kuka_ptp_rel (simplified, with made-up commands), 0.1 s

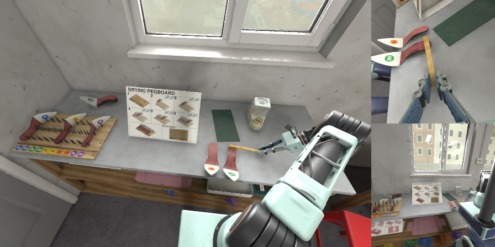R joints 43 79 -3 55 34 87 44, 474 -229 35, -4 75 -65, 97 -13 -21, 13. Torso joints 409. Base. Head 6 49. Camera -2 143 762, 66 7 -75, 10 -99 0

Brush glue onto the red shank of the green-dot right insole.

PTP_REL {A1 0.00, A2 -0.18, A3 0.14, A4 0.07, A5 0.08, A6 -0.30, A7 -0.24}
GRIP(9.8)
